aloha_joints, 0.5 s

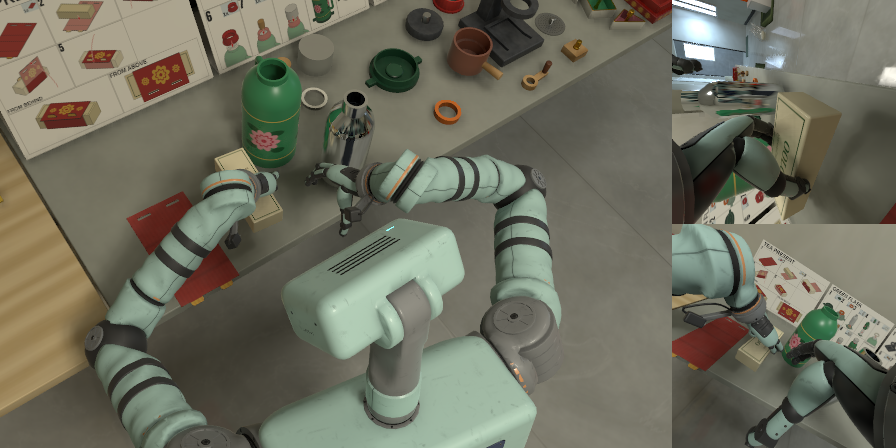R joints 77 54 -29 135 108 -124 124, 468 -89 187, -4 27 -96, 99 10 -1, 81, tips 13 -16 100, 18 94 101, 3 95 102. L joints 71 28 -36 102 71 -93 -5, 605 -2 91, 57 14 -81, -10 99 10, 54, tips 14 -8 105, 18 -75 106, 4 -74 105. Torso joints 121. Base. Camera -34 240 1150, 42 -30 -86, -41 -91 11
[1.246, 0.487, -0.621, 1.777, 1.242, -1.631, -0.093, 0.67, 0.014, -0.008, 0.105, 0.018, -0.075, 0.106, 0.004, -0.074, 0.105, 1.348, 0.942, -0.510, 2.349, 1.881, -2.172, 2.169, 1.00, 0.013, -0.016, 0.100, 0.018, 0.094, 0.101, 0.003, 0.095, 0.102, 0.121, 0.000, 0.000, 0.000]

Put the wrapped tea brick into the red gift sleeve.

[1.127, 0.660, -0.463, 1.767, 1.824, -1.613, -0.852, 0.48, 0.014, -0.035, 0.099, 0.017, -0.060, 0.105, 0.004, -0.061, 0.103, 1.177, 0.877, -0.403, 2.333, 1.760, -2.085, 2.010, 0.96, 0.013, -0.006, 0.103, 0.018, 0.086, 0.104, 0.003, 0.089, 0.104, 0.122, 0.000, 0.000, 0.000]
